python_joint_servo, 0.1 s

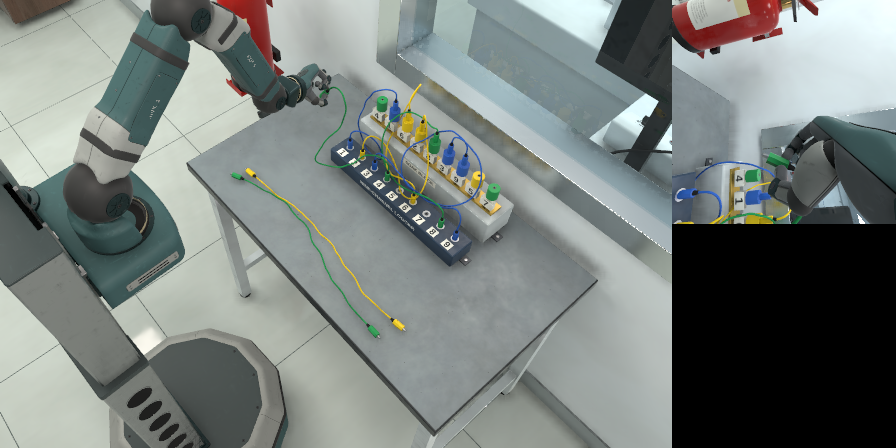R joints -8 44 114 -43 -39, 679 81 1056, 57 -30 -76, 73 62 30, 2, tips 18 34 106, 18 58 107, 7 45 63. Torso joints 805. Base. Camera -70 -766 2125, 38 42 -82, 73 -68 -1
arm.servo_j([-0.145, 0.770, 1.994, -0.746, -0.687])
arm.gripper.move(0.002)
arm.move_thumb(0.018, 0.034, 0.106)
arm.move_index(0.018, 0.058, 0.107)
arm.move_middle(0.007, 0.045, 0.063)
torso.move(0.805)
base.move(0.000, 0.000, 0.000)

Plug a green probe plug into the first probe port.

arm.servo_j([-0.133, 0.807, 1.887, -0.733, -0.857])
arm.gripper.move(0.000)
arm.move_thumb(0.018, 0.041, 0.103)
arm.move_index(0.019, 0.050, 0.104)
